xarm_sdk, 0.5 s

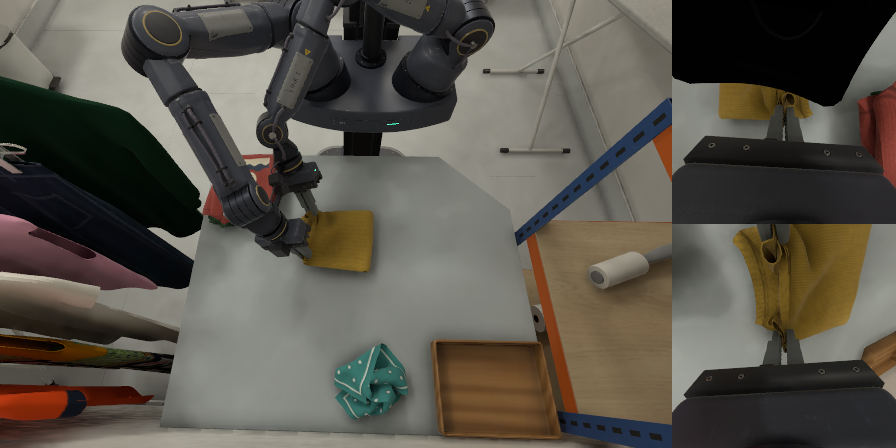R 547 -162 48, 9 41 -91, 5 91 41, 7. L 430 -152 44, 46 35 -82, -5 -91 -42, 3. Base. Camera 829 -65 817, -42 -3 -91, -3 100 -2
right.set_servo_cartesian([546.8, -161.9, 47.7, 155.6, 3.5, 174.9])
right.set_gripper_position(55)
left.set_servo_cartesian([430.1, -151.7, 44.1, -152.8, -23.5, -15.0])
left.set_gripper_position(26)
base.move(0.0, 0.0, 0.0)

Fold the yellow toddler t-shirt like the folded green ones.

right.set_servo_cartesian([546.5, -160.6, 49.3, 159.5, 3.9, 175.1])
right.set_gripper_position(266)
left.set_servo_cartesian([430.6, -150.9, 46.4, -157.1, -24.1, -13.0])
left.set_gripper_position(282)
base.move(0.0, 0.2, 0.0)
